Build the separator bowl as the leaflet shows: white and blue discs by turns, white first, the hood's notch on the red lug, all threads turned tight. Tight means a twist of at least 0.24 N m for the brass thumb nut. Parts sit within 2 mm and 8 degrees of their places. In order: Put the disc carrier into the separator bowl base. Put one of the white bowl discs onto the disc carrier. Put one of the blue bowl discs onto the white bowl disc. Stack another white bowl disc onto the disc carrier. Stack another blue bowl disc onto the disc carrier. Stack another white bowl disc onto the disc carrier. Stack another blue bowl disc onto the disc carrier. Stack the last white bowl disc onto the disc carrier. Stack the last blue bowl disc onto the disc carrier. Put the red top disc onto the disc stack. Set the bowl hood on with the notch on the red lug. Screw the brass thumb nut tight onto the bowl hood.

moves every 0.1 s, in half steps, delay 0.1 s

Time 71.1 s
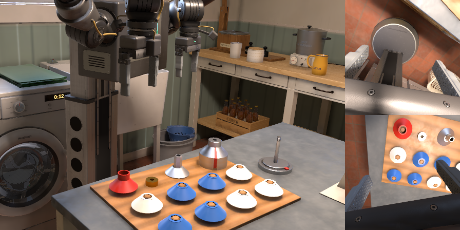C518 R483558479500600500547500588110e424472494 L515570592500600500453500412110e558484634

hold
B499500503
B498500509
B496500519
R500498502 B494500529
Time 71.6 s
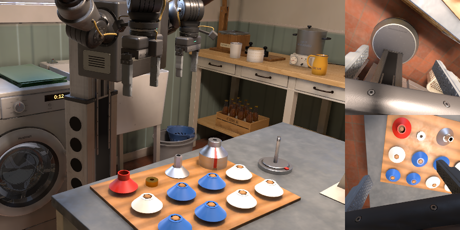C518 R486558480500600500545499589110e426472494 L516570594500600500455500410110e558484637

R503498503 L501500504 B492500539
B491500548
B489499556
R502500502 B487499563
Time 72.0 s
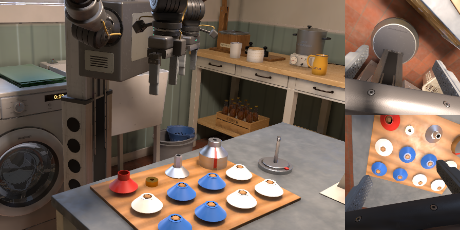C518 R503558488500600500533499595110e442472494 L517570605500600500468500405110e553484653

B485499568
B485499573
B484499578
L500500502 B483499583
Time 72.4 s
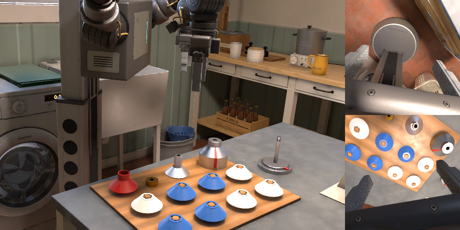C518 R526558505500600500512500599110e466472499 L515570623500600500488500401110e540484677

B482499583
R500498502 B482499585
B483499584
B483499583
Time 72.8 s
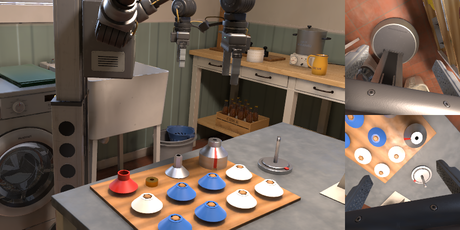C518 R548558531500600500487500599110e491472510 L509570642500600500513500401110e520484701

B483499581
B484499577
R498500498 B485499572
B486499565
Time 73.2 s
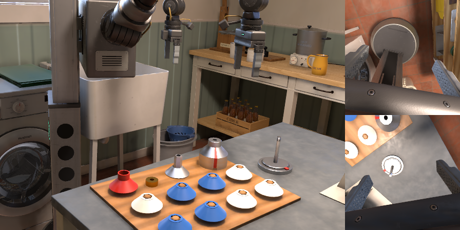C518 R562558559500600500465500594110e511472525 L499570659500600500535500406110e497484718

B488499559
R500500498 B489499552
R500500498 B491499544
B493499534
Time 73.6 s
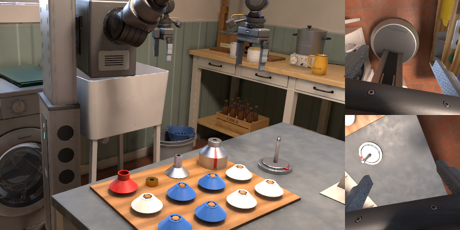C518 R568558579500600500451500587110e523472538 L490570668500600500549500413110e479484726

R500500498 B495499525
L502500498 B497500515
R501500496
L502500498
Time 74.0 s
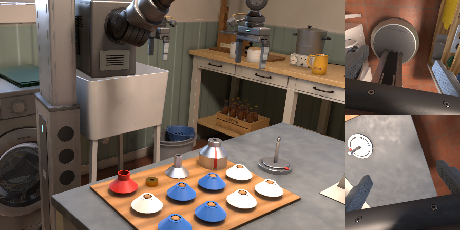C518 R569558586500600500447500585110e526472542 L487570671500600500553500415110e473484729

hold
hold
hold
R497502497500498500460
